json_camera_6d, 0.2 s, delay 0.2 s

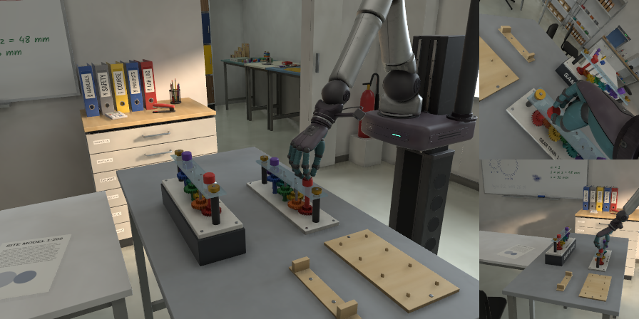R 196 39 1054, 2 94 33, -78 22 -59, 16, tips 15 32 124, 21 59 125, 4 67 125, -13 60 121, -28 62 109. Base. Camera 532, -4 -94 -34
{"arm": {"position": [0.196, 0.039, 1.054], "rotation": [0.631, 0.247, -0.735, -0.776, 0.222, -0.591], "gripper": 0.016, "thumb": [0.015, 0.032, 0.124], "index": [0.021, 0.059, 0.125], "middle": [0.004, 0.067, 0.125], "ring": [-0.013, 0.060, 0.121], "little": [-0.028, 0.062, 0.109]}, "base": [0.000, 0.000, 0.000]}

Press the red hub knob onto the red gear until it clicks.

{"arm": {"position": [0.199, 0.059, 1.063], "rotation": [0.631, 0.248, -0.735, -0.775, 0.227, -0.589], "gripper": 0.000, "thumb": [0.017, 0.049, 0.119], "index": [0.020, 0.050, 0.122], "middle": [0.004, 0.060, 0.123], "ring": [-0.013, 0.057, 0.121], "little": [-0.028, 0.059, 0.109]}, "base": [0.000, 0.000, 0.000]}
